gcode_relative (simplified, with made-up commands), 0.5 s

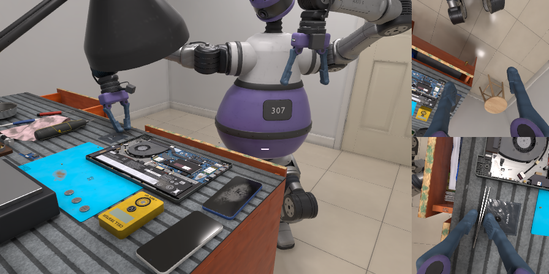R 242 -570 779, 26 22 -94, 65 -76 0, 14. L 443 -45 968, 0 0 -100, 0 100 0, 100. Camera 1191 -418 1126, -92 13 -38, 13 99 1

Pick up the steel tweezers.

T1 G91 G1 X0.1 Y-0.3 Z-3.1 A0.3 B0.0 C0.0 S13.8
